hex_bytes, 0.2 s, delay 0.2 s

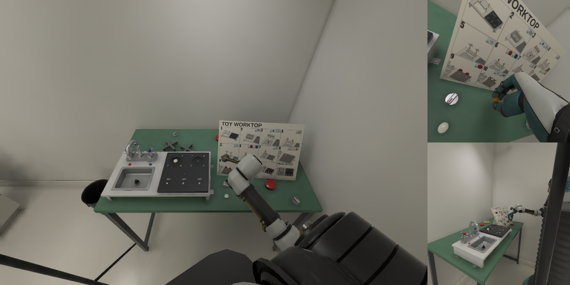R 157 654 456, 0 100 0, 43 0 90, 6, tips 14 36 125, 24 55 126, 6 58 125, -10 43 55, -22 42 51. Base. Head -30 44. Camera 1569, 0 70 72, 100 0 0

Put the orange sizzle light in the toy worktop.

A658057D78047FC4A9FFF800800800800800800800800800800800800800800800800800800800800
